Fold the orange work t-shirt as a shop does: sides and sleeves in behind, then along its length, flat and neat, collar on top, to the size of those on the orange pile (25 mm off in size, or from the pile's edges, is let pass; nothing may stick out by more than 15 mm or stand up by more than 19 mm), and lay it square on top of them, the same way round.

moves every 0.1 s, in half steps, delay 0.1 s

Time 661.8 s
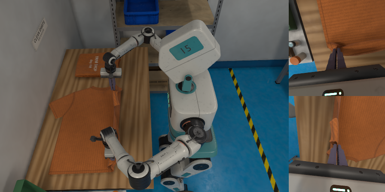C550 R440789510496600500400496499005e500716558 L447809394496600500498500600004e489720334

R527500501 L527500501 B513500500
R525500502 L524498500 B512500500
R521500501 L521500501 B510500500
R515500500 L516502501 B508500500
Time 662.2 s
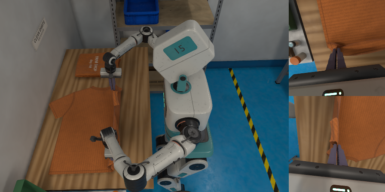C550 R440789510496600500400496499005e498716561 L447809394496600500498500600004e485719332

R511500499 L511500499 B505500500
hold
L503500501
hold
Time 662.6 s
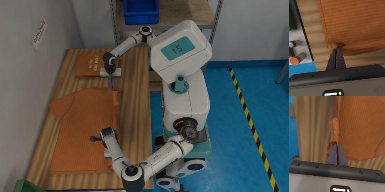C550 R440789510496600500400496499005e496717562 L447809394497600500498500600004e483719331

hold
R500500500
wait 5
R487500500 L491498500500500496500
R469500499499498498500 L484494499501500493500
